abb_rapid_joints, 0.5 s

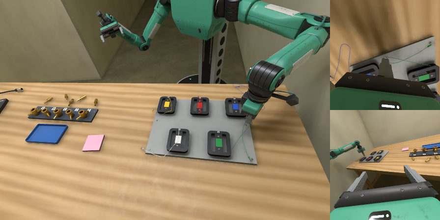R joints 25 29 8 114 -85 77 -26, 574 -231 185, 40 90 -16, 90 -42 -15, 110. L joints 79 78 -76 85 -93 93 -80, 543 617 49, 0 0 -100, 100 7 0, 0. Torso joints 496. Camera 1005 723 586, -40 -55 -74, -71 70 -13
T_ROB_R: MoveAbsJ [25.2,28.6,7.5,114.0,-85.3,77.3,-26.1], vmax, fine, tool0;
T_ROB_R: g_MoveTo 110.0;
T_ROB_L: MoveAbsJ [78.7,78.1,-75.7,84.8,-92.6,93.0,-79.8], vmax, fine, tool0;
T_ROB_L: g_MoveTo 0.0;
Set_torso [496.2];

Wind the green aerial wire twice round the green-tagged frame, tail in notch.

T_ROB_L: MoveAbsJ [77.2,78.9,-76.2,85.8,-92.6,91.0,-79.6], vmax, fine, tool0;
